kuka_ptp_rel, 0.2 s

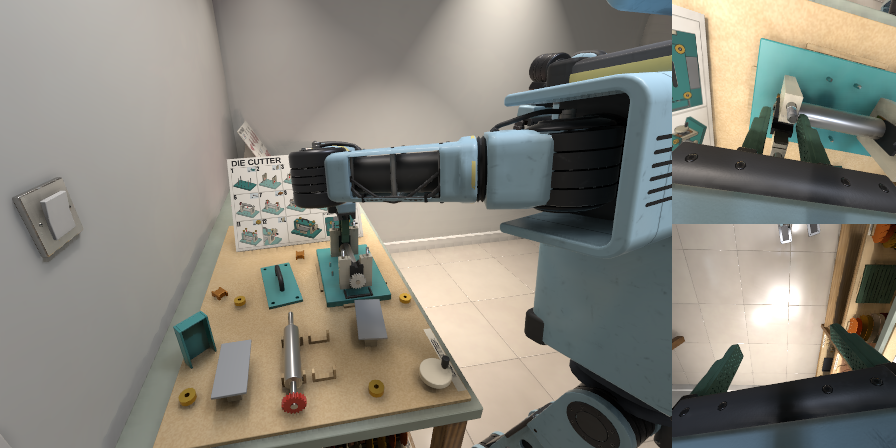R joints 105 47 -78 117 -79 102 -109, 382 -202 1144, 0 0 -100, 0 100 0, 110. L joints 89 47 -92 83 84 -79 113, 515 320 935, 0 0 -100, -97 25 0, 33. Torso joints 509. Base. Camera -222 646 1359, 83 -34 -43, -39 -92 -3

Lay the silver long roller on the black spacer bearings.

R: PTP_REL {A1 -0.05, A2 0.04, A3 -0.02, A4 0.02, A5 -0.01, A6 -0.03, A7 -0.02}
L: PTP_REL {A1 3.13, A2 0.72, A3 -0.51, A4 1.42, A5 1.83, A6 -2.10, A7 0.44}
